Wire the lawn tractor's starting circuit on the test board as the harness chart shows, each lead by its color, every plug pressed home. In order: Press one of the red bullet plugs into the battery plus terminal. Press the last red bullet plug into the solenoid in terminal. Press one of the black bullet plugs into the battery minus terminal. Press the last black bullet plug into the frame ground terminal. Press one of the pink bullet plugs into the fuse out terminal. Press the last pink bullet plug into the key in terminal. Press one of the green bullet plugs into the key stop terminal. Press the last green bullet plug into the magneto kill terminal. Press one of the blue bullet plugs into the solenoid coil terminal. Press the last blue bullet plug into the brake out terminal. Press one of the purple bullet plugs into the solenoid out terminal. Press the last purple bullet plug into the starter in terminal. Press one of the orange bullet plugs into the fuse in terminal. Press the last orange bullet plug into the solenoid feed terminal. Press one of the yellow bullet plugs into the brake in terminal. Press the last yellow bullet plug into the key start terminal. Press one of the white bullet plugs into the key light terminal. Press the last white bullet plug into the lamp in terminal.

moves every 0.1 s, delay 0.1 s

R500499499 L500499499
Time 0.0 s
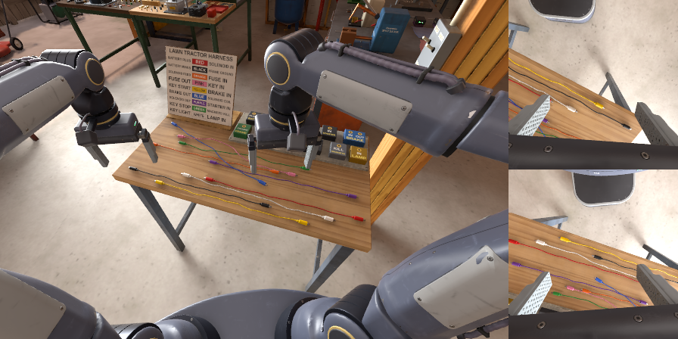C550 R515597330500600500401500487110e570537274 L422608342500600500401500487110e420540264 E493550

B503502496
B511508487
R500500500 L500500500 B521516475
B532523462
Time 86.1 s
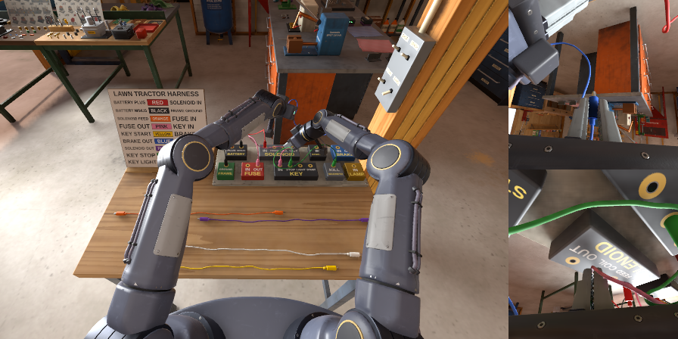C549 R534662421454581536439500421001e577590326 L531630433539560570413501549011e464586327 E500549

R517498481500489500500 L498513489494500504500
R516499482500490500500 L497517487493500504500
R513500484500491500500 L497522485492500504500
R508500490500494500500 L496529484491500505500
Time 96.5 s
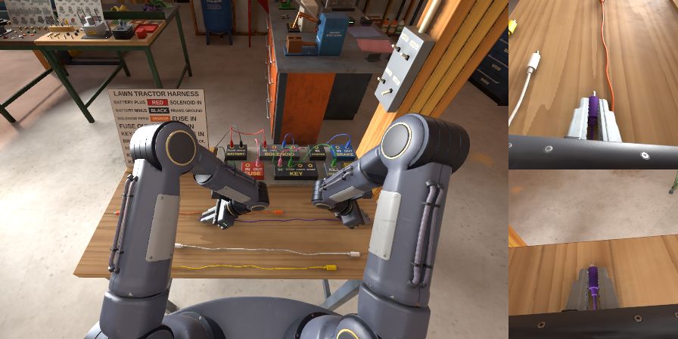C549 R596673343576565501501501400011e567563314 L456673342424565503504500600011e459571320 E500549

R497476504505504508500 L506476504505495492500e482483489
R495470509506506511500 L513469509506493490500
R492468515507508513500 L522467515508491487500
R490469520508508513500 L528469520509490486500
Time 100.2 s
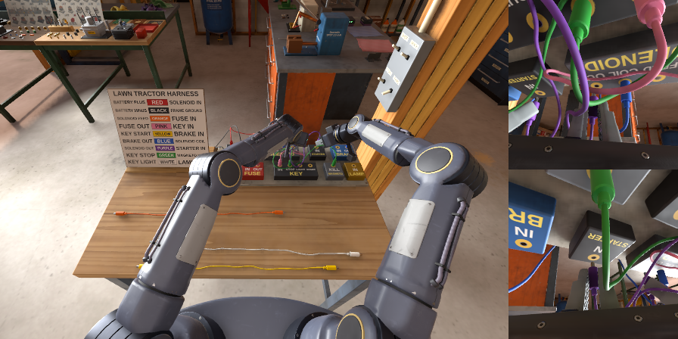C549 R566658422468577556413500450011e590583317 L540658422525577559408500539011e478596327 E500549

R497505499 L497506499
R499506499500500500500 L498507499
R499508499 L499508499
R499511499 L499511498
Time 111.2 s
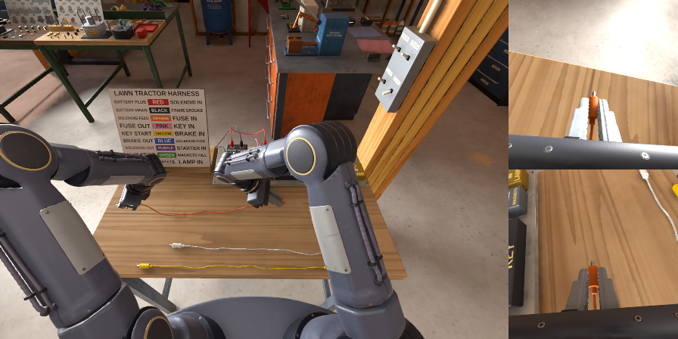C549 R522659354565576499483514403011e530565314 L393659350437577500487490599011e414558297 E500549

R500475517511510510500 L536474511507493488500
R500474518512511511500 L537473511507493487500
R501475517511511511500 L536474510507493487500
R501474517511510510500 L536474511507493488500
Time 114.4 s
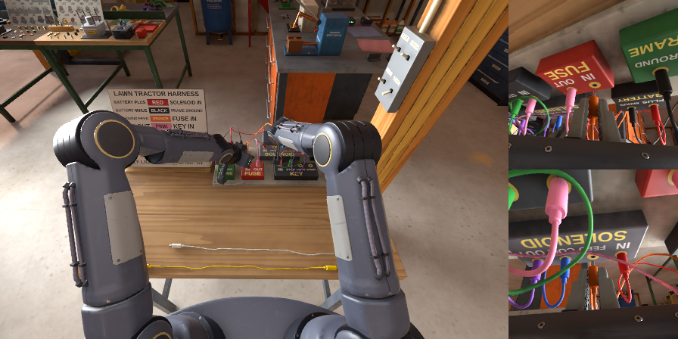C549 R521658422500577564400500500011e541571321 L493658396532577555414500550011e438563314 E500549

hold
hold
hold
R499499499
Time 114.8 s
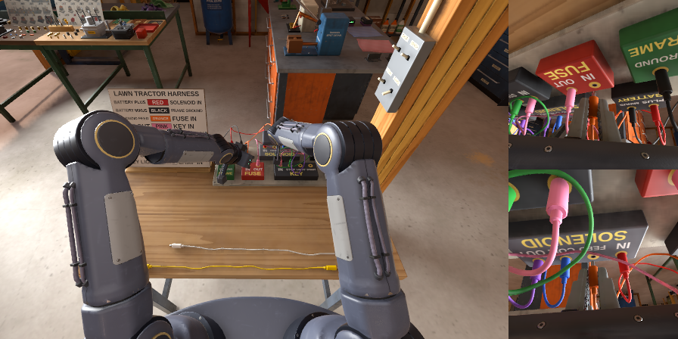C549 R521658422500577564400500500011e541571321 L493658396532577555414500550011e438563314 E500549

R499498499 L499500498
hold
hold
hold
R500501499 L501501499
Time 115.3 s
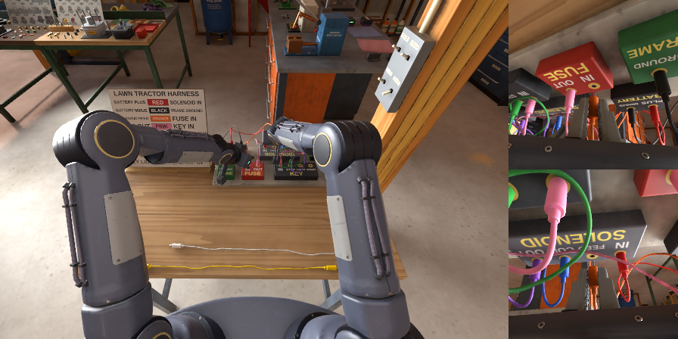C549 R521658422500577564400500500011e541571321 L492658396532577555414500550011e438563314 E500549

R500504500 L501504499
R500506500 L501506499
R501507499 L500507499
R501508498 L500508499
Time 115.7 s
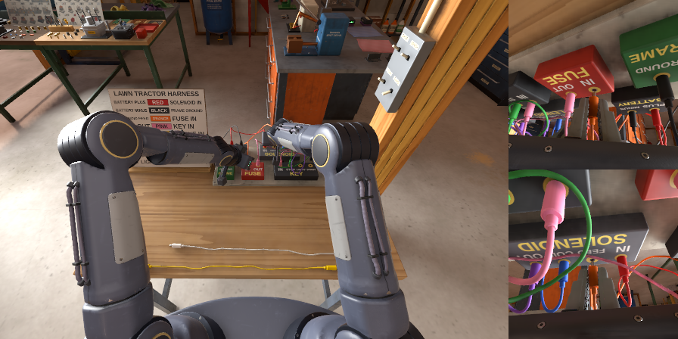C549 R521660423500577564400500500011e540572322 L493661396532577555414500550011e439564315 E500549

R500511498 L500510498
R500514498 L500514498
R500516499 L500516498
R501516499 L500515498
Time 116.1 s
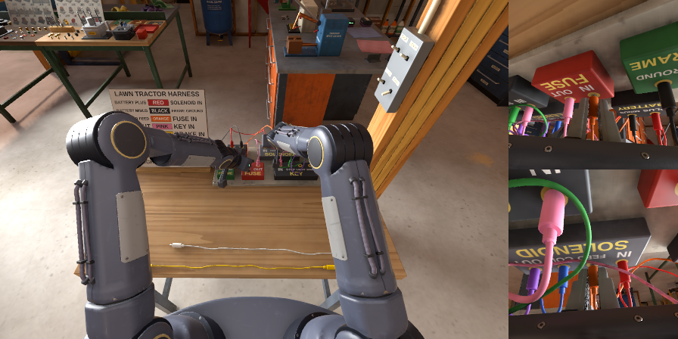C549 R521663424500576565400500500012e538574324 L493663397533575557414500550012e442565317 E500549

R501511498 L500510498
R501505498 L500504498
R501499498 L500499498
R500498498 L500497498
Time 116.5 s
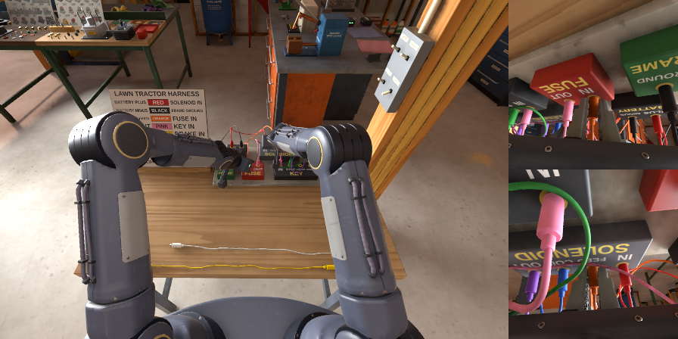C549 R521663423500576564400500500011e539574322 L493663396533576556414500550011e441565316 E500549

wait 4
L500499498
hold
hold
hold
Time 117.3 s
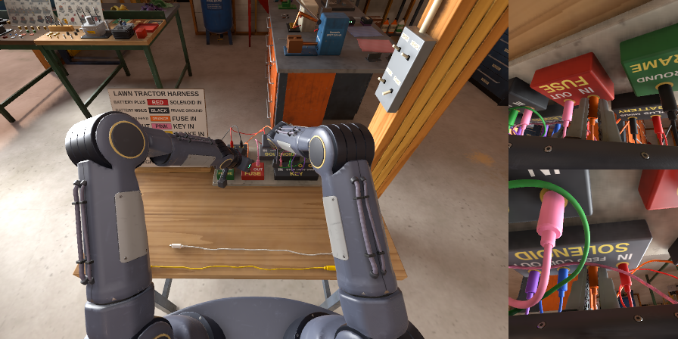C549 R520663422500577564400500500011e539573322 L493663396532577555414500550011e441565315 E500549

hold
hold
hold
hold
R501498498500500500511 L500499499500500500511
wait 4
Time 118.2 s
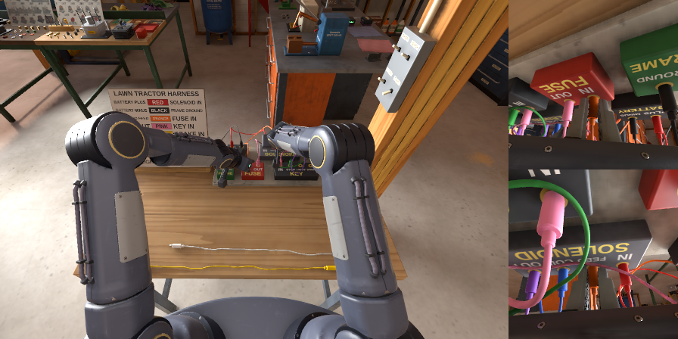C549 R521663422500577564400500500011e539573322 L493663396532577555414500550022e441565315 E500549

hold
R500498498
hold
L500499498
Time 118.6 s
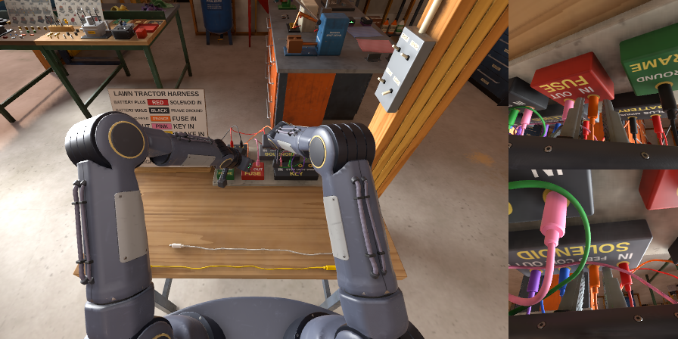C549 R521662422500577564400500500022e539573322 L493663396532577555414500550022e441565316 E500549

R500496496 L498495495
R500490491 L496489491
R500481484499498499500 L493480486500501501500
R500474479497496497500 L490473482499502503500
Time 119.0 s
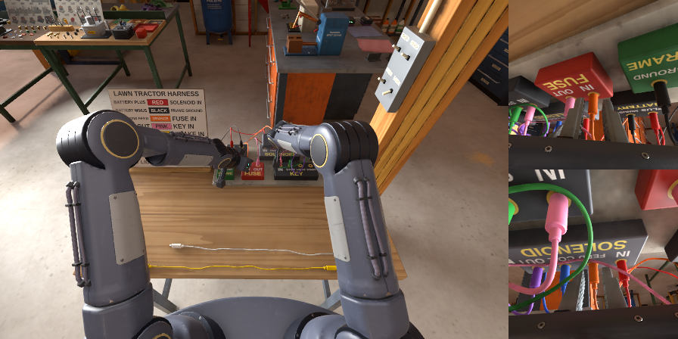C549 R521658419500577563400501499022e540569319 L491658393532577555414500551022e438561312 E500549

R500467474495493495500 L487468478497505506500
R501466469493490494500 L486466474495507508500
R504473465492489493500 L484473472494508509500
R506482462491488492500 L483482470494509510500
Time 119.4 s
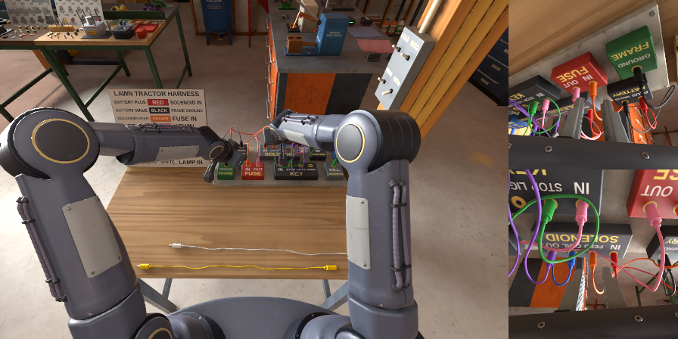C549 R521645407499583556402509485022e548557311 L485645383528583548419494558022e427555302 E500549

R507489459490486491500 L481490468494509511500
R509495458490486491500 L481495467494509511500
R510497456490487490500 L481497466493509511500
R510497456490487490500 L480496466493509511500
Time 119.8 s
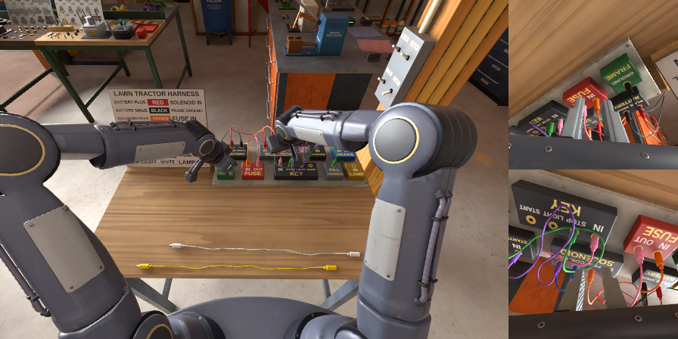C549 R525642389501590544409519464022e556550302 L477642369520591536429488569022e422551294 E500549

R509496456490486491500 L480496466494510511500
R510497456490486491500 L480497467494510511500
R510497457491487491500 L481497468494509511500
R510497457490487491500 L480496467493509511500
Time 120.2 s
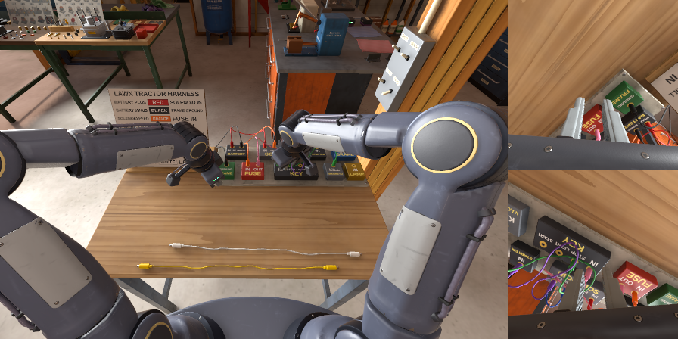C549 R529641371506594532421524443022e561545294 L468641355509596526442484580022e420547285 E500549

R509496456490486491500 L479495467493509511500
R510496456490486491500 L479496467494509511500
R510497456490486491500 L479497467494509511500
R510500458490487491500 L479499468494509511500
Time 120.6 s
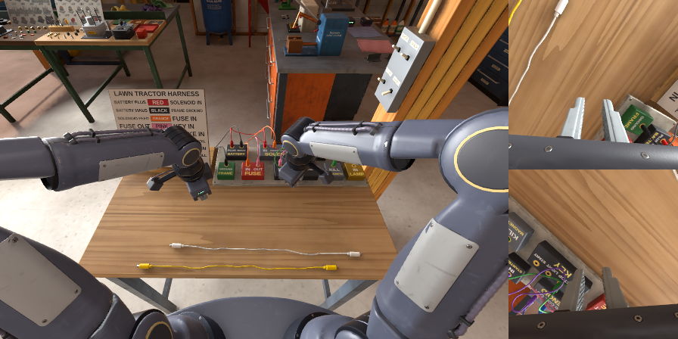C549 R533639352513597521439524425022e565542286 L459639341496599516457484589022e419544277 E500549

R511505460490487491500 L478505469494509511500
R512509459490487490500 L476510469493509511500
R512513460491487491500 L474513471494509511500
R512516461491487491500 L474515471494509511500
